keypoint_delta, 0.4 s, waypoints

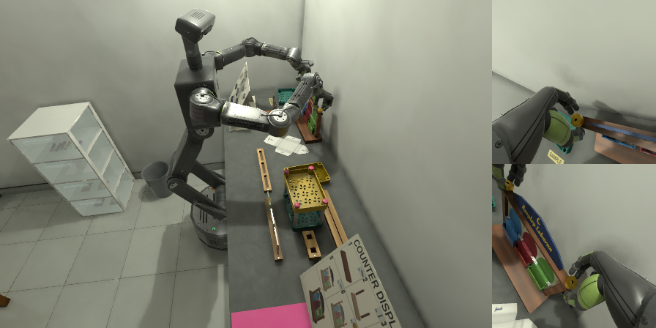R 329 716 1121, -1 100 -1, 85 2 53, 34, tips 15 22 125, 24 71 125, 6 71 125, -10 40 66, -21 39 59. L 297 712 1417, 1 100 -1, -69 0 -73, 34, tips 15 -22 124, 24 -71 125, 7 -71 125, -10 -40 66, -21 -39 59. Base. Camera 925, -6 69 72, 100 8 0

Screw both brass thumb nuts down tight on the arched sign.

R501501499507499501493499503t500506500i500496501m501496501r500500500l500500500 L499502500508501501493501499t500495500i500504500m500505500r500500500l501500499 B500500500
